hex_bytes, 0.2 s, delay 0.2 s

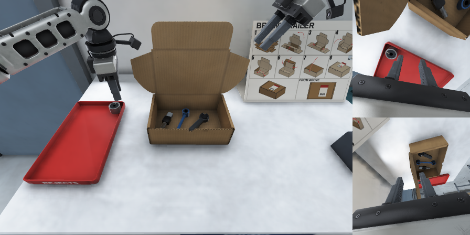R 242 161 460, -50 87 1, -1 0 -100, 38. L -184 289 398, 1 100 -1, 26 -1 -97, 37. Base. Head 0 45. Camera 1221, 0 71 70, 100 0 0

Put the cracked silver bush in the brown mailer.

800800800800800800A6D7E47F080A80C80F856A9C800800800800800
